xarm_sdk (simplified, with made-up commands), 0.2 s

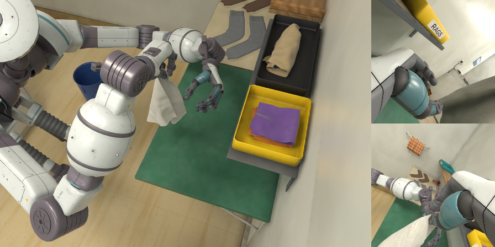R 684 51 1245, 5 31 -95, 14 94 32, 0, tips 19 52 153, 32 64 155, 6 65 154. L 761 116 1061, -43 -89 -14, -90 43 -1, 37, tips 22 -29 153, 30 -87 155, 6 -87 155. Base. Camera 962 -535 1918, -19 53 -83, 95 32 -1
right.set_servo_cartesian([684.2, 50.6, 1244.5, 161.5, 0.1, 171.4])
right.set_gripper_position(0)
right.move_thumb(19.4, 52.2, 153.2)
right.move_index(31.7, 63.8, 155.1)
right.move_middle(6.1, 64.6, 154.1)
left.set_servo_cartesian([761.0, 115.9, 1060.6, -175.4, -82.0, -120.2])
left.set_gripper_position(265)
left.move_thumb(21.6, -29.2, 153.3)
left.move_index(29.6, -86.6, 155.0)
left.move_middle(6.1, -86.8, 154.6)
base.move(0.0, 0.0, 0.0)

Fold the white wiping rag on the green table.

right.set_servo_cartesian([684.1, 50.6, 1244.6, 161.4, 0.1, 171.4])
right.move_thumb(24.4, 79.2, 141.8)
right.move_index(28.8, 45.6, 146.5)
right.move_middle(6.7, 56.9, 150.4)
left.set_servo_cartesian([754.3, 102.0, 1058.5, -175.3, -82.0, -120.2])
left.set_gripper_position(266)
left.move_thumb(21.6, -29.3, 153.3)
left.move_index(29.6, -86.4, 155.0)
left.move_middle(6.1, -86.8, 154.7)
base.move(-0.1, 0.0, 0.0)
